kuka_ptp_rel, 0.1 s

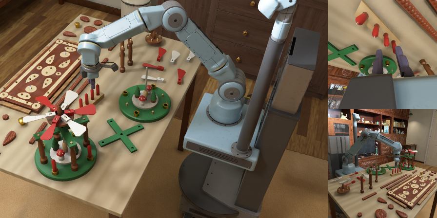R joints -13 39 22 79 -37 77 -29, 582 260 105, 0 0 -100, 71 -71 0, 27. Torso joints 372. Base. Camera -42 1327 1163, 20 -69 -69, -93 -35 8

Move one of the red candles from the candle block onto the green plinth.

PTP_REL {A1 0.02, A2 0.59, A3 -0.08, A4 0.64, A5 0.23, A6 -1.42, A7 0.68}
